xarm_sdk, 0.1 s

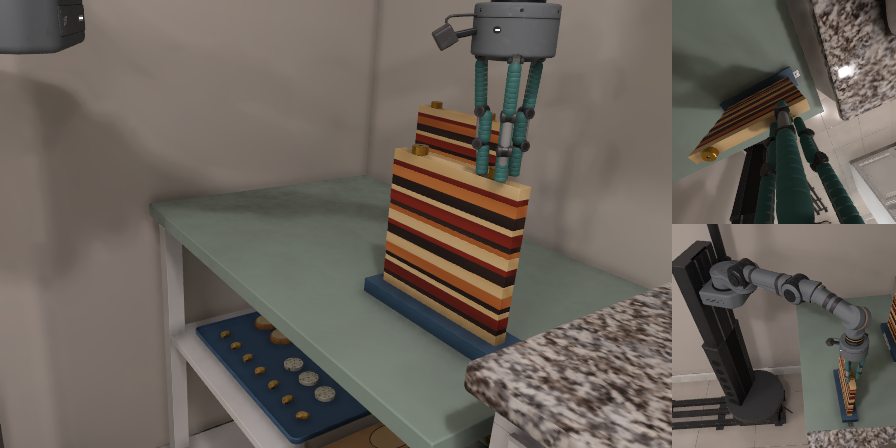R 703 -245 263, 3 -3 -100, 61 -79 4, 31. Base. Camera 312 -924 442, 24 91 -34, 97 -23 5
arm.set_servo_cartesian([703.2, -244.9, 262.8, 177.9, -0.2, 37.6])
arm.set_gripper_position(207)
base.move(0.0, 0.0, 0.0)

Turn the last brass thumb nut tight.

arm.set_servo_cartesian([702.6, -244.8, 262.7, 178.1, 0.9, 64.0])
base.move(-0.2, -0.1, 0.0)
